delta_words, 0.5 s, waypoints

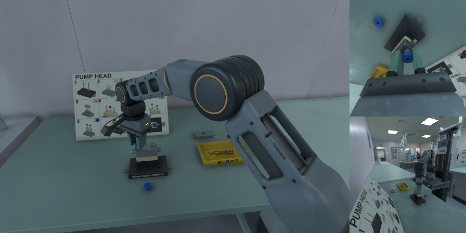R -137 415 562, 0 100 0, -83 0 55, 24. Base. Camera 544, -1 49 87, 100 2 0

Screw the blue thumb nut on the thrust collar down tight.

R right 0 cw 3 open 15 B500500500
